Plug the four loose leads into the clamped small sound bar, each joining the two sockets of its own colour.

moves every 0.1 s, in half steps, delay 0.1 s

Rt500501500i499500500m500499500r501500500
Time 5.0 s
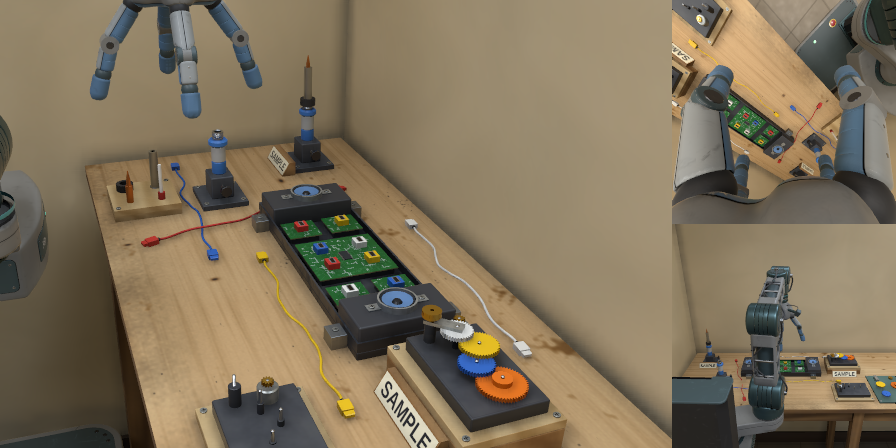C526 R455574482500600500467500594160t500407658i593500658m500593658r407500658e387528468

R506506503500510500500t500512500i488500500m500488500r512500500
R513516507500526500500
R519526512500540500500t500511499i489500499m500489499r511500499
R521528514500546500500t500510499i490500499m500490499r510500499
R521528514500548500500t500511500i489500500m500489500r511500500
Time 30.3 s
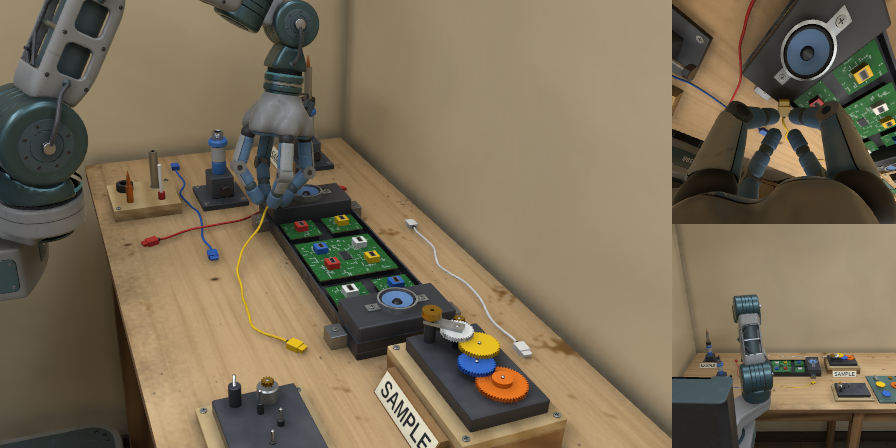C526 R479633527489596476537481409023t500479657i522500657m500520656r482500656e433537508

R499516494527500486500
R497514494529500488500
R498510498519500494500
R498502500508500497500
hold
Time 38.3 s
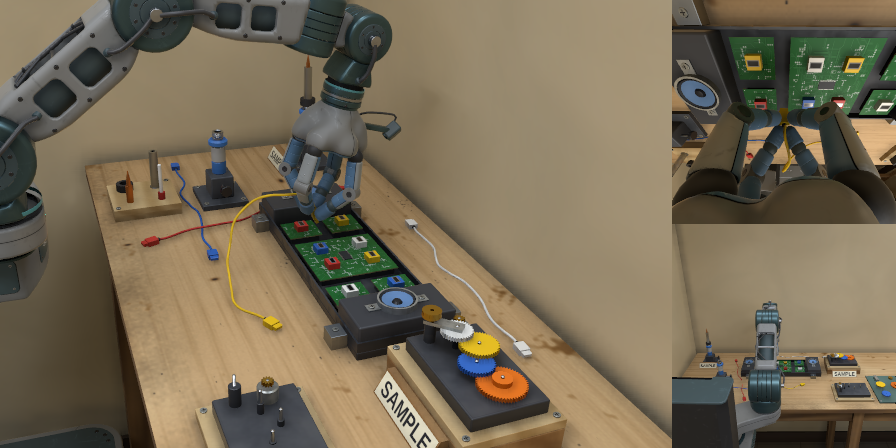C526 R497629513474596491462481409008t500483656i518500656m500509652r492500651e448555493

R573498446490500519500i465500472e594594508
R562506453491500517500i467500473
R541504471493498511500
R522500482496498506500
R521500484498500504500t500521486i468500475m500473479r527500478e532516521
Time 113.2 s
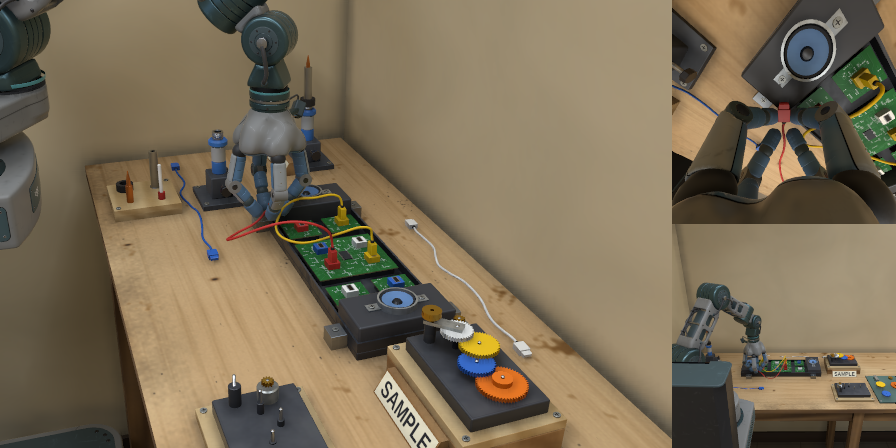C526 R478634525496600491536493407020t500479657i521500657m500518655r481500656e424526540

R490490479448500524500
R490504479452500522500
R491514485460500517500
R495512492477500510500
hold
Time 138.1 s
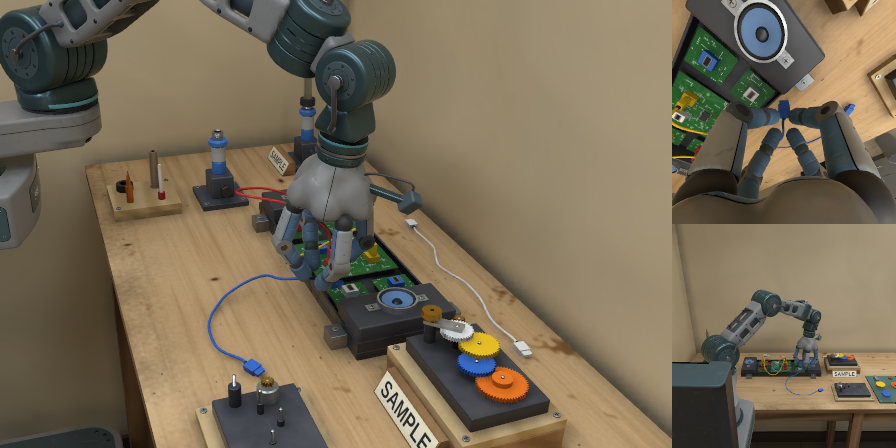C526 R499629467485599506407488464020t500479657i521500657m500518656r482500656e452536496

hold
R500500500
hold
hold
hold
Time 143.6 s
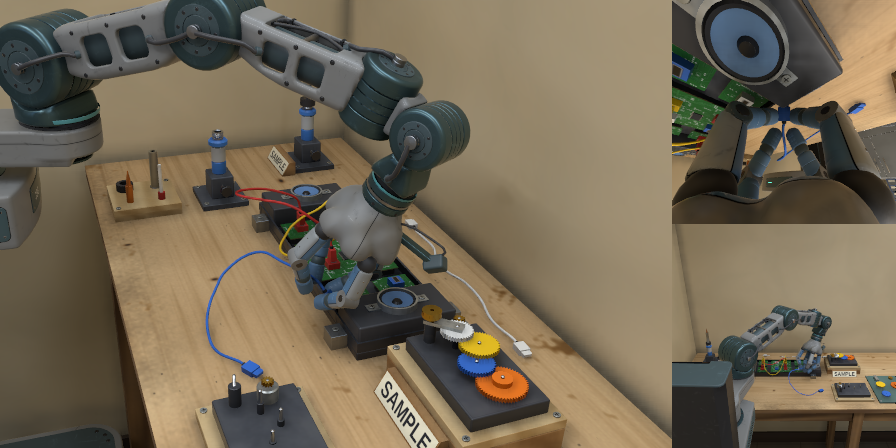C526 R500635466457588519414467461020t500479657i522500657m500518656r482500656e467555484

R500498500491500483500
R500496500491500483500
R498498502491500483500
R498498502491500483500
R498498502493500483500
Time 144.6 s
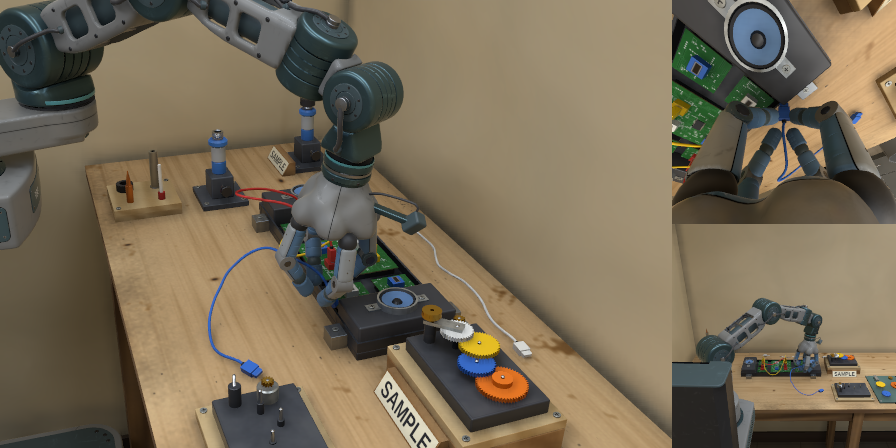C526 R500635466486599506407489464020t500479657i522500657m500518656r482500656e452545498

R500500500493500483500
R500498500491500483500
R500500502491500483500
R500500500493500483500
R500500500493500483500
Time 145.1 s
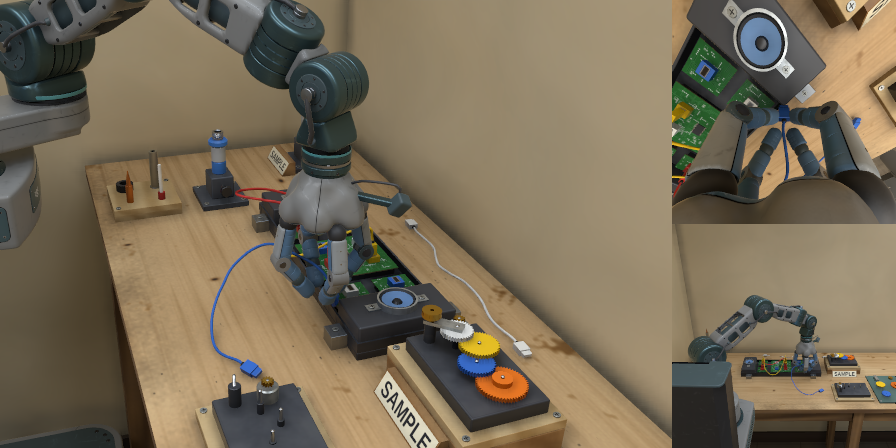C526 R500635466499600500407499464020t500479657i522500657m500518656r482500656e446541502

R500500500493500483500
R500500502491498483500
R498500500493500485500
R494498499497500494500
R492496501502500504500
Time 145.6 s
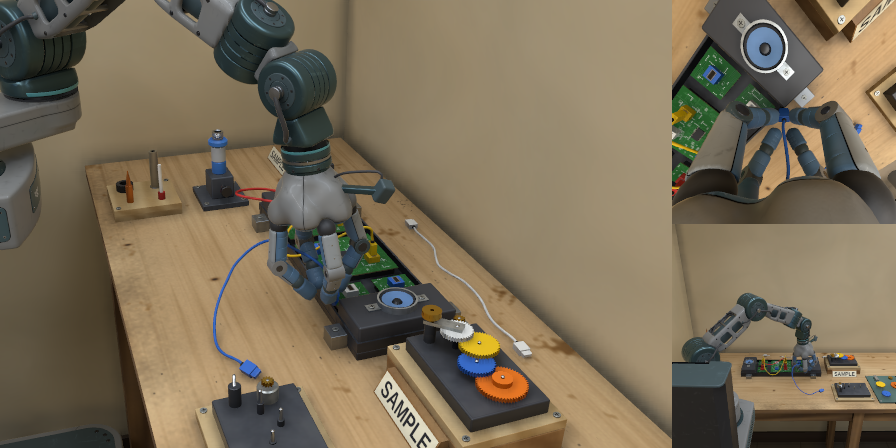C526 R500635466513599494407510464020t500479657i522500657m500518656r482500656e438537505

R496486504506500519500
R498476502510500525500
R500480500508500519500
hold
hold
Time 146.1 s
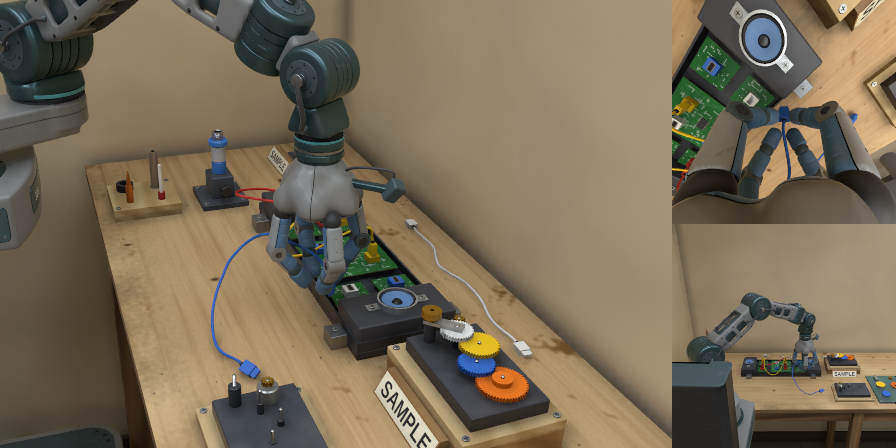C526 R499631467500600499407500464020t500479657i522500657m500518656r482500656e443538503

hold
hold
hold
hold
hold
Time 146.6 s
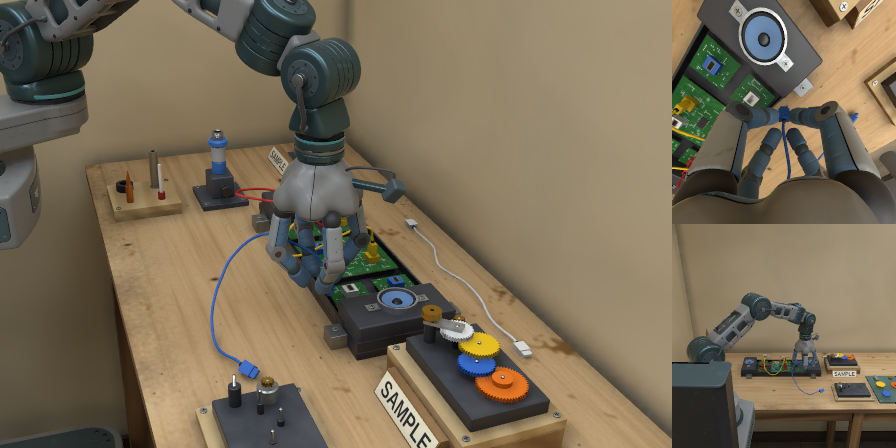C526 R499631467500600499407500464020t500479657i522500657m500518656r482500656e443538503

hold
hold
hold
hold
hold
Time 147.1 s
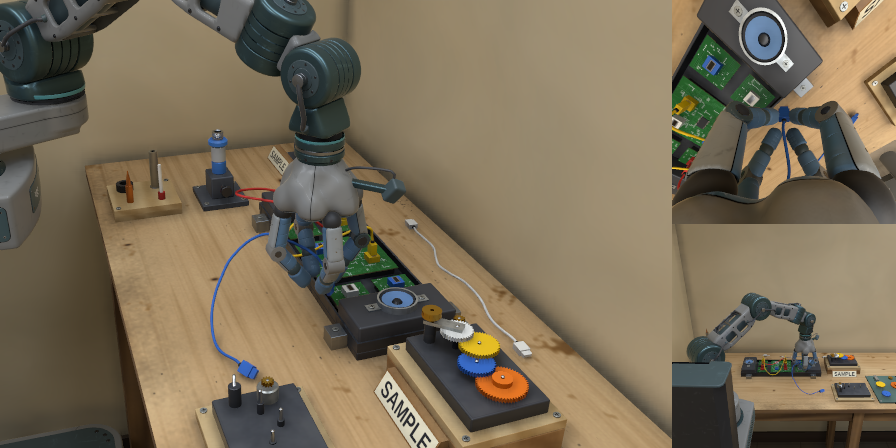C526 R499631467500600499407500464020t500479657i522500657m500518656r482500656e443538503

hold
hold
R500496502
R499478508502494502500t500505498i492500496m500496498r505500498
R498458520502488504500t500508497i487500494m500491496r509500496
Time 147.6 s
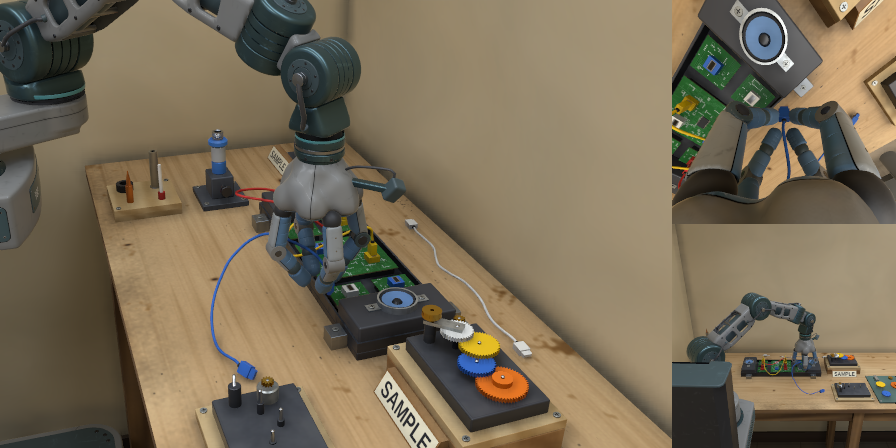C526 R499629467499600500407499463019t500479657i521500657m500517656r483500656e443537504

R496444542501474508500i486500493m500491495r509500495
R493442564503462512500t500508497i487500494
R491460582503452516500t500508496i486500493m500495497r505500497
R492482590502446518500t500510495i483500491m500493496r507500496
R492496596500442520500t500512494i480500490m500490495r510500495
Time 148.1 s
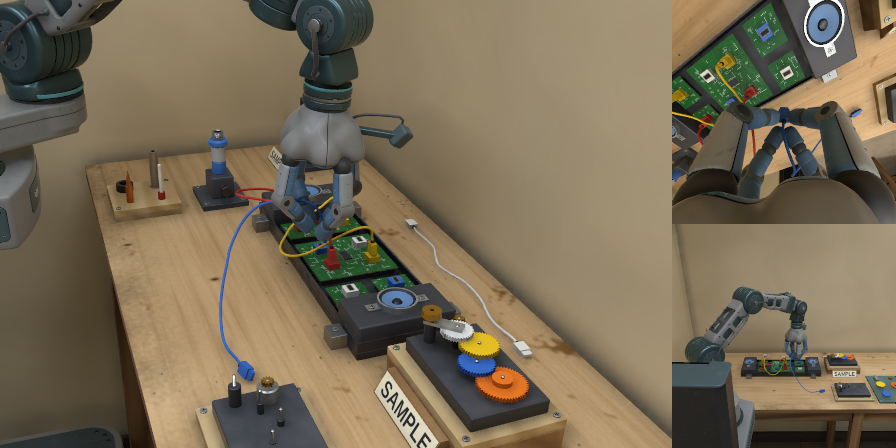C526 R497618482490600500423492437012t500480656i520500656m500511652r489500652e442532511

R494500594498444518500t500510495i482500491m500492496r507500496
R493520586497448516500t500508496i486500493m500496498r503500498
R494540572495456514500t500508497i488500495m500498499r502500499
R496554544497474510500e517526532
R499552516t500508497
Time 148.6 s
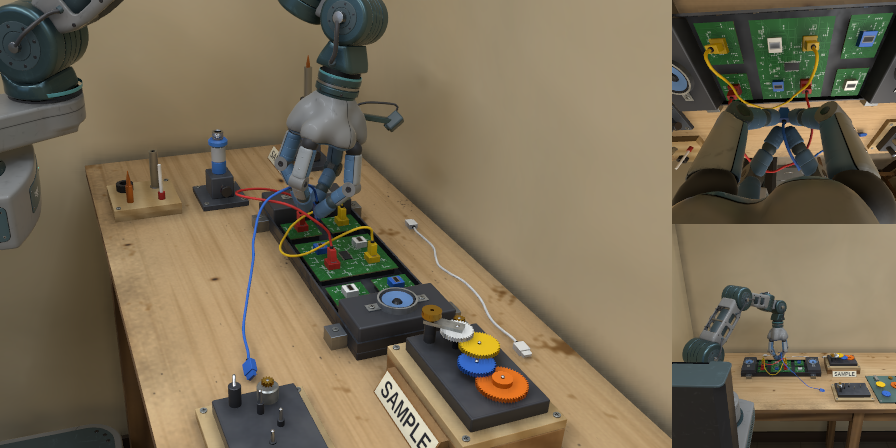C526 R495625504478597490461482410012t500480657i521500657m500511653r489500653e446534527

R500534500i487500494
hold
R500502500
hold
hold
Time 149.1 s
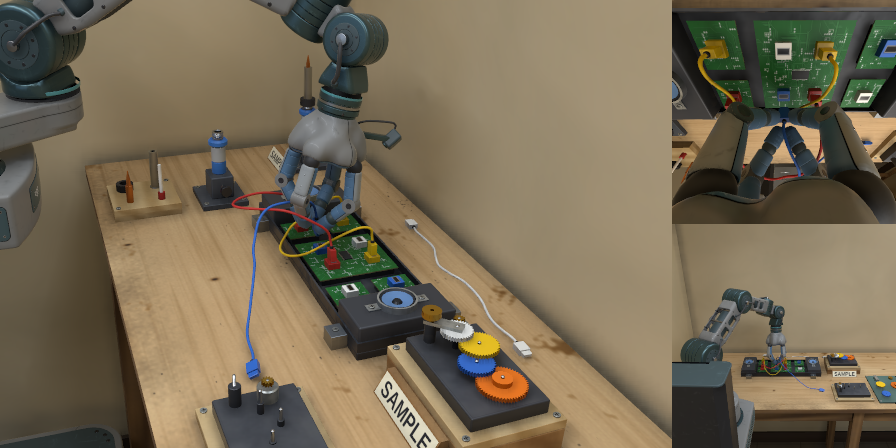C526 R495629504477597490461482410012t500480657i521500657m500511653r489500653e447536527

hold
hold
hold
hold
hold
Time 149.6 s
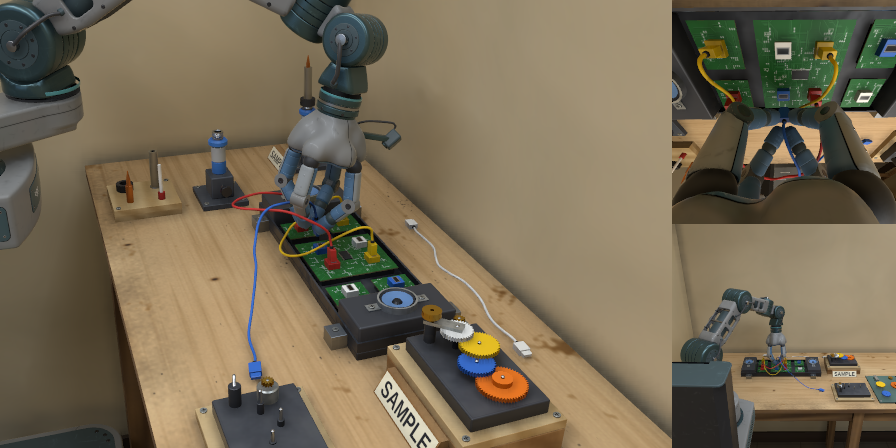C526 R495629504477597490461482410012t500480657i521500657m500511653r489500653e447536527

hold
hold
R508510505496500506500
R513520507493502511500
R514522505495502510500
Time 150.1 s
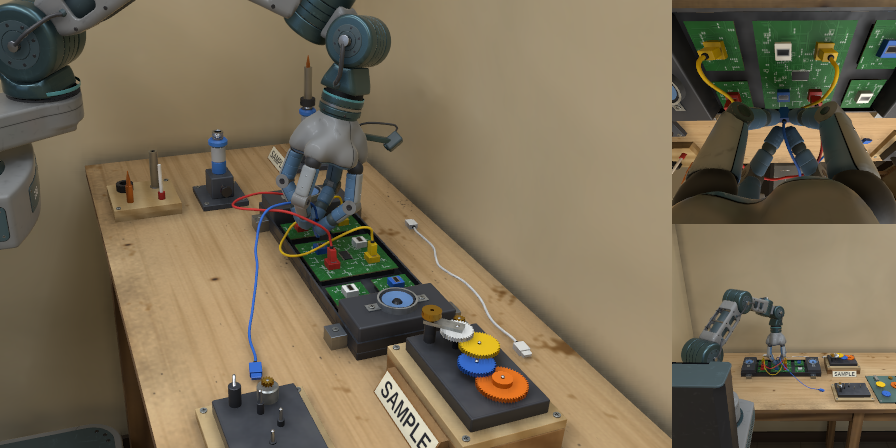C526 R496631504474596488461478410012t500480657i521500657m500511653r489500653e451539528

R506514501
R500508500
R500510502
R500510500
R498510500
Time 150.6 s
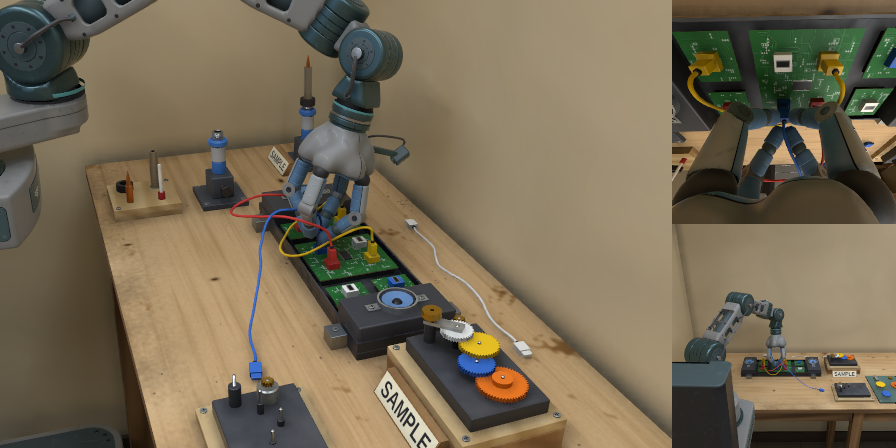C526 R497634505472595487461477411012t500480657i520500657m500511653r489500653e453541527

R498512500t500510495i484500492m500494497r506500497
R500514500t500512494i481500490m500491495r509500495
R498516498t500514493i478500488m500488493r512500493
R498518498t500515493i476500487m500486492r514500492
R498518498t500517492i473500485m500484490r516500490
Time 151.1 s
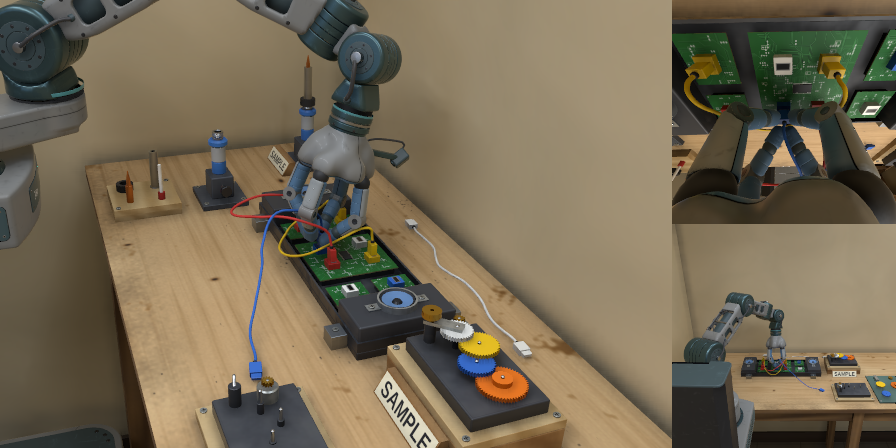C526 R497636505473595488461477411009t500481656i520500656m500510652r491500652e453542527

R498518498t500517491i472500484m500483489r517500489
R498514500
Rt500517491
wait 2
Rt500514493i476500487m500487492r513500492e504514502
Rt500513494i479500489m500490494r510500494e501528508
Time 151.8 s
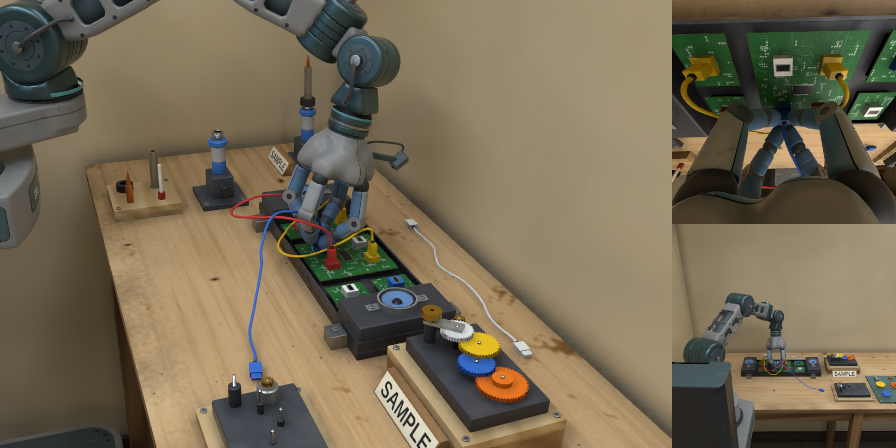C526 R497636505473595488461477411009t500482656i520500656m500509652r491500652e453542527

Rt500511495i481500490m500492495r508500495e499536512
Rt500510496i482500492m500493496r507500496e499538512
R498510498t500508496i485500493m500495497r504500497
R498504500t500501499i495500497m500505501r495500501e504514504
R500498500t500493501i505500500m500515504r484500504e504504502
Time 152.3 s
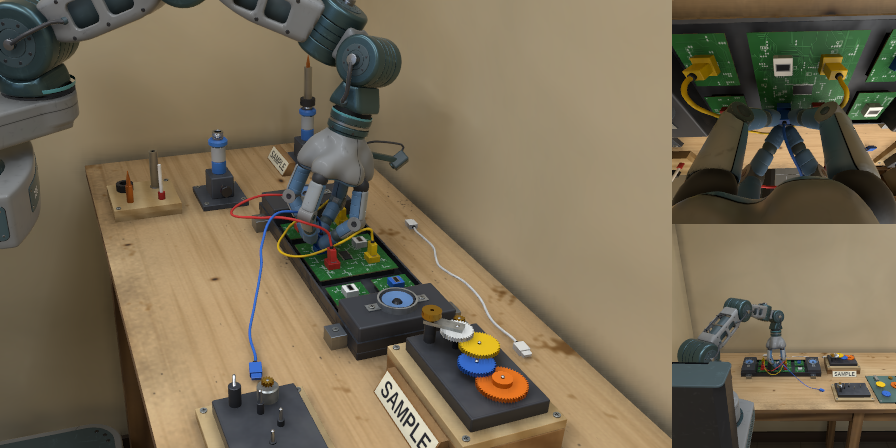C526 R497636505473595488461477411011t500481656i520500656m500510653r490500653e452548530

R500494500t500491502i508500501m500517505r482500505e506500501
R500494500t500491502i509500502
Ri507500501
R498494500t500499500i505500501
R500490500i501500500r499500500
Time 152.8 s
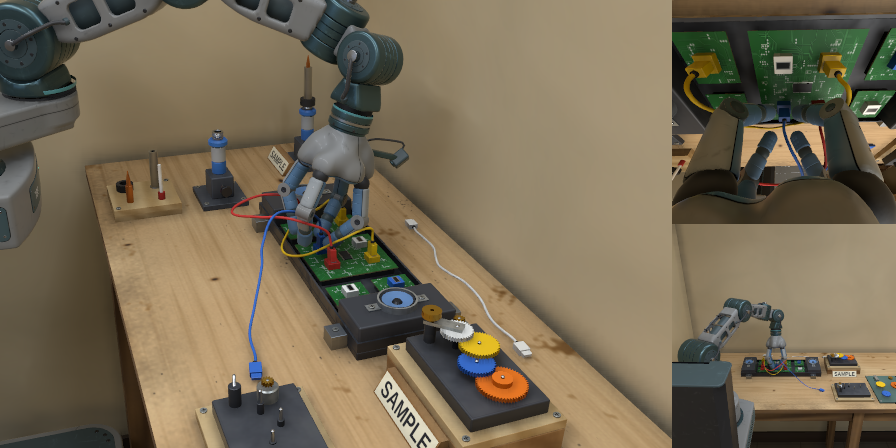C526 R497635505472595488461477411038t500471658i529500658m500527658r472500658e452548530

R500472498i499500500m500501500
R500452498502500496500
R497424494505506492500
R491400485505514490500i499500500
R484412456503538490500
